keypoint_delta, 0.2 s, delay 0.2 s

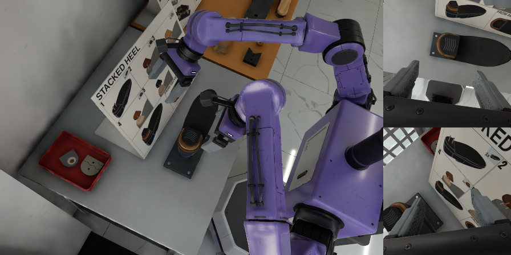R 7 706 458, -46 84 -30, -55 0 83, 80. L 147 678 319, -26 96 11, 38 0 92, 94. Base. Camera 940, 11 90 43, 99 -13 0

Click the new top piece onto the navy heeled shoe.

done
